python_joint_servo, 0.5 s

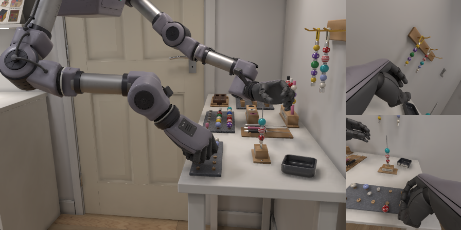R joints -17 33 105 41 -46 29, 411 -373 24, 5 44 -90, 97 -25 -7, 0, tips 16 36 109, 22 55 110, 5 43 68, -11 41 61, -27 39 55. L joints 42 -17 27 100 -43 -51, 620 -186 142, 0 -98 -19, -95 6 -29, 21, tips 15 -29 125, 22 -65 126, 5 -65 125, -12 -65 122, -32 -65 109. Torso joints 620. Base. Camera 481 -1140 338, -17 95 -25, 99 17 -2
right.servo_j([-0.299, 0.581, 1.834, 0.709, -0.799, 0.498])
right.gripper.move(0.000)
right.move_thumb(0.016, 0.036, 0.109)
right.move_index(0.022, 0.055, 0.110)
right.move_middle(0.005, 0.043, 0.068)
right.move_ring(-0.011, 0.041, 0.061)
right.move_little(-0.027, 0.039, 0.055)
left.servo_j([0.731, -0.305, 0.471, 1.751, -0.752, -0.889])
left.gripper.move(0.021)
left.move_thumb(0.015, -0.029, 0.125)
left.move_index(0.022, -0.065, 0.126)
left.move_middle(0.005, -0.065, 0.125)
left.move_ring(-0.012, -0.065, 0.122)
left.move_little(-0.032, -0.065, 0.109)
torso.move(0.620)
base.move(0.000, 0.000, 0.000)

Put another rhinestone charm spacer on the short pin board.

right.servo_j([-0.292, 0.568, 1.819, 0.704, -0.797, 0.483])
right.move_thumb(0.016, 0.039, 0.108)
right.move_index(0.022, 0.052, 0.108)
right.move_middle(0.005, 0.043, 0.069)
left.gripper.move(0.020)
left.move_thumb(0.015, -0.030, 0.124)
left.move_index(0.022, -0.065, 0.125)
left.move_ring(-0.013, -0.065, 0.122)
